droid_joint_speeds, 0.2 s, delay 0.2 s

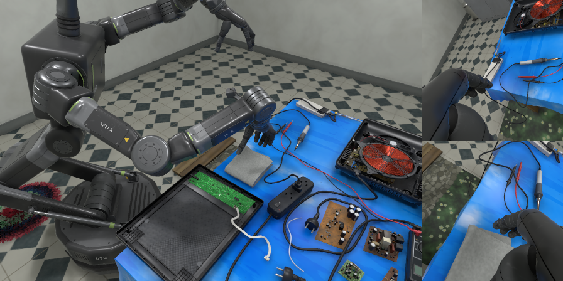R joints 77 34 -42 68 73 -91 -17, 623 -241 85, -28 -3 -96, 71 67 -23, 96, tips 15 -12 123, 21 106 124, 4 106 125, -13 107 122, -28 104 102. L joints 117 11 -71 78 65 -99 61, 600 -3 327, 0 0 -100, -100 0 0, 96, tips 15 12 123, 21 -106 124, 4 -106 125, -13 -107 122, -28 -104 102. Torso joints 146. Camera 428 -914 667, 8 77 -63, 99 -10 0

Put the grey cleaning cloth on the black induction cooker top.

[0.20, -0.07, -0.27, -0.07, -0.06, 0.05, -0.07, 0.00, 0.000, 0.000, 0.000, 0.000, 0.000, 0.000, 0.000, 0.000, 0.000, 0.000, 0.000, 0.000, 0.000, 0.000, 0.000, -0.01, 0.00, -0.01, 0.01, 0.00, 0.01, 0.00, 0.00, 0.000, 0.000, 0.000, 0.000, 0.000, 0.000, 0.000, 0.000, 0.000, 0.000, 0.000, 0.000, 0.000, 0.000, 0.000, 0.004]
